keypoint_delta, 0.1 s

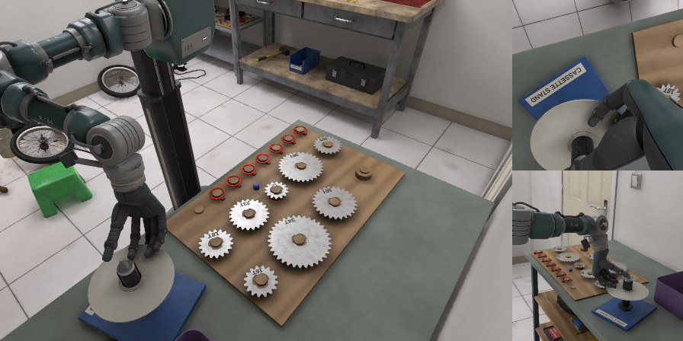R -258 536 366, -2 60 -80, 11 80 60, 66, tips 27 -13 123, 21 58 125, 3 77 125, -13 59 121, -28 63 109. Base. Camera 653, -2 67 74, 100 4 0

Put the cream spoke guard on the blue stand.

R500503500500503503499496497t500500500i501503500m500494498r500502501l500500500 B500500500
